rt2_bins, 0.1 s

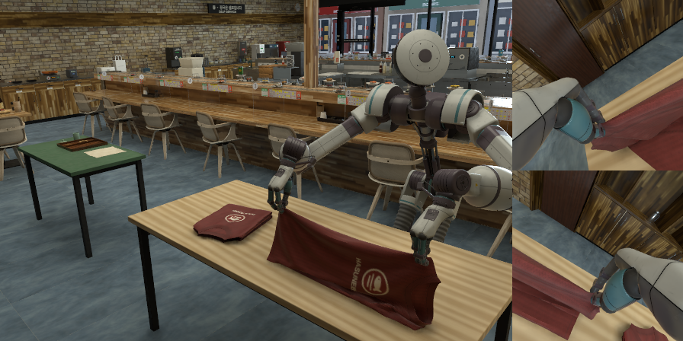R 825 -207 231, -2 1 -100, 100 -1 -2, 0, tips 23 50 153, 31 67 155, 4 58 153. L 836 392 229, -2 0 -100, -100 1 2, 0, tips 22 -45 154, 31 -63 155, 6 -65 154. Base. Camera 2020 899 909, -66 -69 -30, -71 70 -4

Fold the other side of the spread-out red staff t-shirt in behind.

0 121 128 122 128 126 128 255 128 128 128 128 128 128 128 128 128 121 128 123 129 125 128 254 128 128 128 128 128 128 128 128 128 128 128 128
